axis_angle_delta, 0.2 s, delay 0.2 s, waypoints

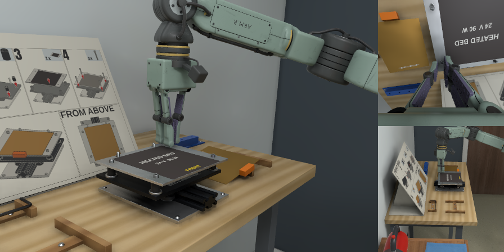R 539 493 84, 0 0 -100, -48 88 0, 13. Base. Camera -159 628 259, 95 -24 -21, -23 -97 5

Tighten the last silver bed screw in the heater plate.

position: 0.0 0.0 0.1; rotation: 0.00 0.00 1.00 11.8
base: 0.0 0.0 0.0
